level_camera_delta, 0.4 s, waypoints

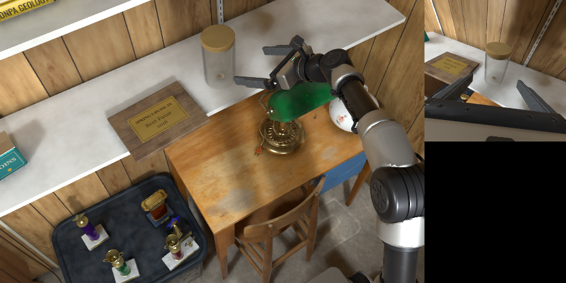R 65 866 816, -68 49 55, 63 0 78, 128. Camera 1426, -5 84 55, 100 6 0

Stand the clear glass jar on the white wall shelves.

R502500498499500499500
